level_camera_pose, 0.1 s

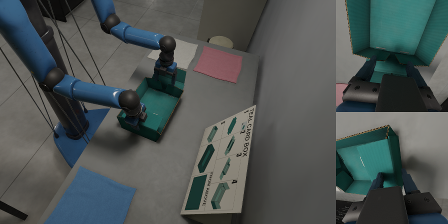R -75 841 565, 10 96 24, -38 26 -89, 50. L 37 836 823, 0 100 0, -92 0 40, 82. Base. Camera 934, 5 80 60, 100 -6 0
R481710391510596524462526411050 L509709456500600500408500540082 B500500500

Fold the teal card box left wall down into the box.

R481712391509597523462525411050 L510710456500600500408500540071
